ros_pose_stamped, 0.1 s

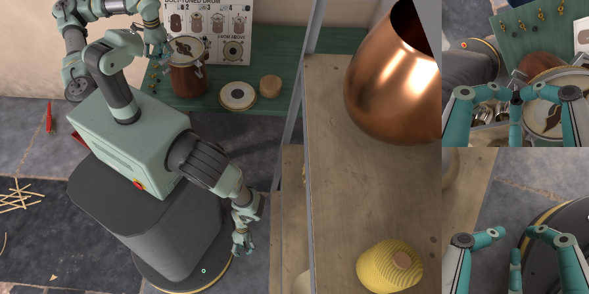R 88 -314 333, -34 -25 -91, -28 95 -15, 36, tips 0 -26 146, 22 13 147, -22 13 147. L 411 283 1004, -1 0 -100, 75 66 -1, 13, tips 0 16 132, 12 -7 132, -12 -7 131. Base. Camera -223 -482 1839, 42 33 -85, 56 -83 -4
right_pose: {position: {x: 0.0880, y: -0.3141, z: 0.3330}, orientation: {x: 0.125, y: -0.969, z: 0.103, w: 0.187}}
right_gripper: {position: 0.0356}
right_thumb: {thumb_x: 0.0000, thumb_y: -0.0257, thumb_z: 0.1464}
right_index: {index_x: 0.0223, index_y: 0.0129, index_z: 0.1467}
right_middle: {middle_x: -0.0225, middle_y: 0.0129, middle_z: 0.1467}
left_pose: {position: {x: 0.4109, y: 0.2834, z: 1.0037}, orientation: {x: -0.411, y: -0.912, z: 0.002, w: 0.005}}
left_gripper: {position: 0.0129}
left_thumb: {thumb_x: 0.0000, thumb_y: 0.0158, thumb_z: 0.1317}
left_index: {index_x: 0.0116, index_y: -0.0065, index_z: 0.1318}
left_middle: {middle_x: -0.0123, middle_y: -0.0070, middle_z: 0.1315}
base: {forward: 0.0000, left: 0.0000, turn_left: 0.000}

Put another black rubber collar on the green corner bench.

right_pose: {position: {x: 0.0879, y: -0.3140, z: 0.3331}, orientation: {x: 0.125, y: -0.969, z: 0.103, w: 0.187}}
right_gripper: {position: 0.0358}
right_thumb: {thumb_x: 0.0000, thumb_y: -0.0257, thumb_z: 0.1470}
right_index: {index_x: 0.0230, index_y: 0.0130, index_z: 0.1466}
right_middle: {middle_x: -0.0220, middle_y: 0.0130, middle_z: 0.1466}
left_pose: {position: {x: 0.4170, y: 0.2935, z: 1.0083}, orientation: {x: -0.419, y: -0.908, z: 0.000, w: 0.002}}
left_gripper: {position: 0.0000}
left_thumb: {thumb_x: 0.0000, thumb_y: 0.0125, thumb_z: 0.1300}
left_index: {index_x: 0.0067, index_y: -0.0038, index_z: 0.1287}
left_middle: {middle_x: -0.0080, middle_y: -0.0049, middle_z: 0.1289}
base: {forward: 0.0000, left: 0.0001, turn_left: 0.000}
